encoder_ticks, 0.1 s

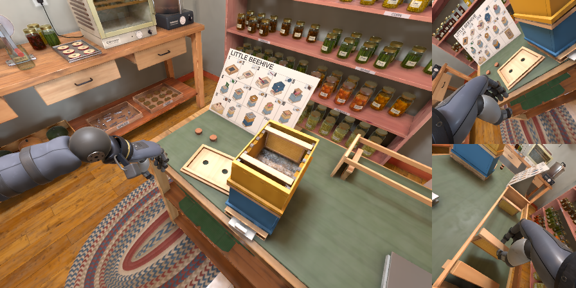R joints 68 87 -94 37 148 -80 -101, 335 -720 918, -2 2 -100, 76 65 0, 5, tips 15 33 124, 16 61 125, 6 44 64, -10 41 57, -22 41 52. L joints 69 53 -79 116 64 -55 21, 501 128 934, 0 0 -100, -71 71 0, 24, tips 15 -27 124, 21 -66 125, 4 -66 125, -12 -67 122, -28 -68 109. Torso joints 708. Base. Camera 130 -9 1421, 69 -8 -72, -12 -99 0
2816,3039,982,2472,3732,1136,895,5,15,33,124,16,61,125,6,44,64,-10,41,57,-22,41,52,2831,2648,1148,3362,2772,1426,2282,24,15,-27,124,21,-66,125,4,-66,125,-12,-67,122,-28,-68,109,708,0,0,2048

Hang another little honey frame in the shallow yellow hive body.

2815,3062,984,2516,3727,1146,912,0,16,43,121,17,51,122,6,45,62,-10,41,57,-21,41,51,2831,2650,1148,3365,2772,1426,2282,23,15,-28,124,21,-66,125,4,-66,125,-12,-67,122,-28,-68,109,708,0,0,2048
